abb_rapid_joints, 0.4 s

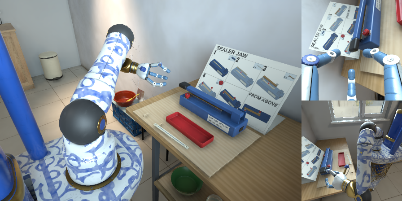R joints -39 63 24 75 -90 98 -43, 571 277 901, 67 -69 -26, -19 19 -96, 56, tips 0 -36 147, 31 18 146, -31 18 147. Torso joints 478. Base. Camera -44 -425 1355, 50 68 -54, 80 -60 -1
MoveAbsJ [-38.6,63.4,24.1,74.5,-90.3,98.2,-42.6], vmax, fine, tool0;
g_MoveTo 55.6;
Set_thumb [0.0,-35.9,146.8];
Set_index [30.8,17.7,146.5];
Set_middle [-31.3,17.7,146.6];
Set_torso [478.2];
Set_base [0.0,0.0,0.0];

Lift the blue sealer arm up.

MoveAbsJ [-36.6,65.5,22.1,74.9,-92.2,94.5,-41.1], vmax, fine, tool0;
g_MoveTo 55.7;
Set_thumb [0.0,-36.0,146.9];
Set_index [31.8,18.6,146.7];
Set_middle [-31.8,17.7,146.7];
